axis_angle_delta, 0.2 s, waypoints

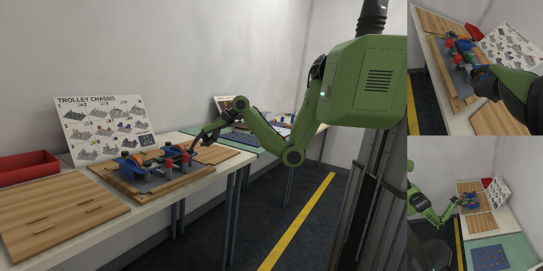R 486 -134 92, 2 0 -100, 100 9 2, 0, tips 33 78 94, 35 120 117, 5 40 64, -10 37 59. Base. Camera 400 730 383, 13 -96 -26, -99 -14 6

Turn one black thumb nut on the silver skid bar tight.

position: 0.1 1.3 -0.4; rotation: 0.17 0.55 0.82 2.5; thumb: 0.0 0.1 0.0; index: -0.5 -0.7 0.4; middle: 0.0 0.0 0.0; ring: 0.0 0.0 0.0
base: 0.0 0.0 0.0
